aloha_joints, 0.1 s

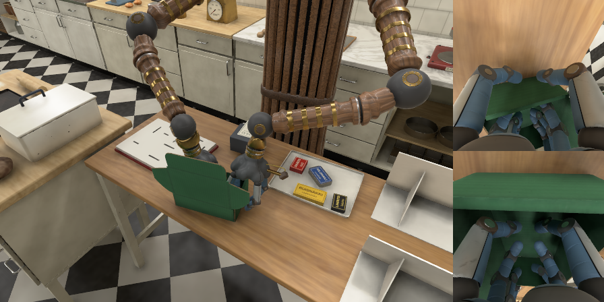R joints 38 74 -117 86 82 -49 -88, 685 -117 27, 4 27 -96, -76 63 15, 41, tips 0 -31 179, 29 0 178, 0 30 179, -29 0 179. L joints 30 63 -108 95 45 -67 -56, 681 16 45, 29 -8 -95, 67 73 15, 48, tips 0 34 176, 30 0 174, -2 -34 175, -33 -1 175. Torso joints 518. Base. Camera 1333 276 863, -69 -33 -65, -41 91 -3
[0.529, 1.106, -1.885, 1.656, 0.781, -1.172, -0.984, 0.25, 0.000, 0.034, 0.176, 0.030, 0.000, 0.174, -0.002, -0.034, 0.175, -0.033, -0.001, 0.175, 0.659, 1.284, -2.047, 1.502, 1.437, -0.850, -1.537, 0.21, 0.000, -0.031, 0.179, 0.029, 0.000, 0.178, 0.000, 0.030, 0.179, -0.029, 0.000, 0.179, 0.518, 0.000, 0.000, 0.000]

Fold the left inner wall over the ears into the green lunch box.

[0.521, 1.101, -1.874, 1.637, 0.807, -1.182, -0.980, 0.18, 0.000, 0.030, 0.174, 0.024, 0.000, 0.172, 0.000, -0.025, 0.172, -0.023, 0.000, 0.172, 0.662, 1.267, -2.052, 1.487, 1.440, -0.839, -1.556, 0.24, 0.000, -0.036, 0.181, 0.056, -0.002, 0.186, 0.000, 0.030, 0.179, -0.030, 0.000, 0.179, 0.517, 0.000, 0.000, 0.000]
